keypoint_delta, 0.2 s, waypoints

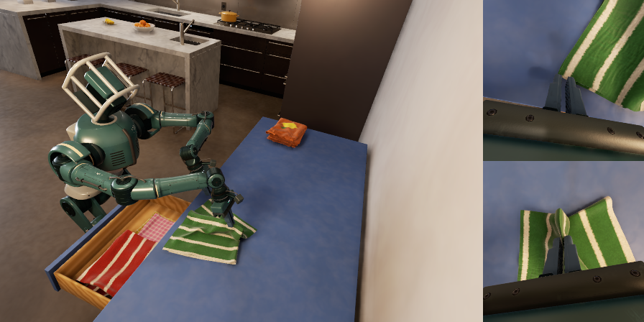R 39 832 765, 34 93 -13, -37 0 -93, 5. L -69 881 990, 44 88 -16, -36 1 -93, 8. Base. Camera 1761, 6 57 82, 100 -10 0

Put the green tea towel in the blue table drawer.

R500500500502500504498500496 L493490481491503489501502514 B500500500
